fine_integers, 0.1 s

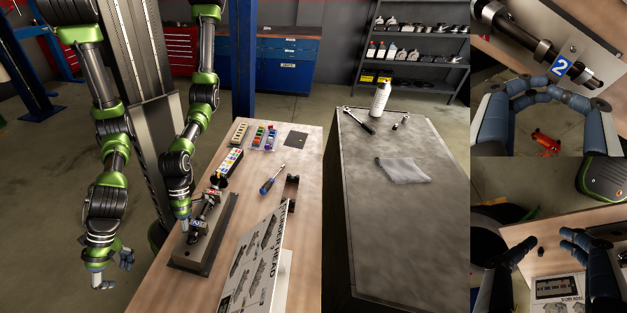R 441 -432 942, 0 1 -100, -43 90 1, 35, tips 0 -27 146, 12 25 147, -12 25 147. L 408 -188 919, -15 10 -98, 82 -54 -18, 0, tips 0 5 128, 12 -9 132, -12 -1 127. Base. Camera 907 -402 1599, -59 52 -62, 68 73 -2
44132,-43202,94177,-6846,30648,100,3453,0,-2659,14558,1152,2506,14669,-1152,2502,14668,40757,-18810,91854,-26210,-14212,1299,0,0,534,12767,1152,-938,13172,-1151,-147,12737,0,0,0

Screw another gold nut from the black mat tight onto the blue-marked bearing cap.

44135,-43191,94181,-6847,30652,96,3475,0,-2708,14582,1151,2516,14664,-1151,2512,14663,40895,-18770,92274,-26154,-14346,1306,1109,0,1596,12916,1151,-1486,13016,-1151,-1466,13044,4,-15,-2
